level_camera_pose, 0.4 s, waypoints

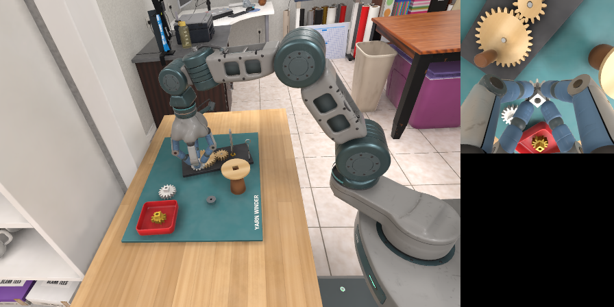R -155 504 617, -1 100 0, 11 0 -99, 21, tips 0 -20 157, 20 0 157, 0 20 158, -20 0 157. Base. Camera 607, -7 62 78, 99 10 0
R461626404499600500511500401021t500500500i500500500m500500500r500500500 B500500500

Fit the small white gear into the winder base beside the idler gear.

R475613418500600500509500400005t500510496i485500492m500484492r516500492
